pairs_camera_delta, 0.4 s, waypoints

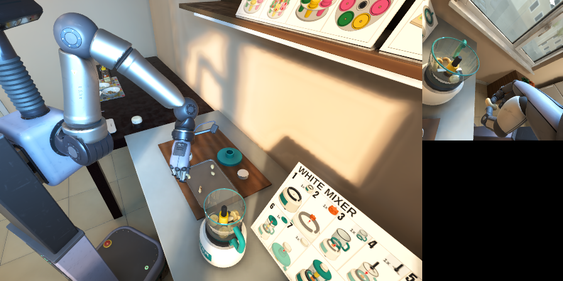R -77 111 629, 1 78 63, -20 62 -76, 1, tips 15 29 90, 16 46 91, 6 38 54, -8 36 48. Base. Camera 726, -1 -78 -62

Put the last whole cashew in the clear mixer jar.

position x=+78 y=-1 z=-82 rotation rx=-0.3 ry=+2.5 rz=+2.1 grip=-1 thumb thumb_x=+0 thumb_y=+3 thumb_z=-1 index index_x=+1 index_y=-3 index_z=-2 middle middle_x=+0 middle_y=+0 middle_z=+0 ring ring_x=+0 ring_y=+0 ring_z=+0 | base forward=+0 left=+0 turn_left=+0.0
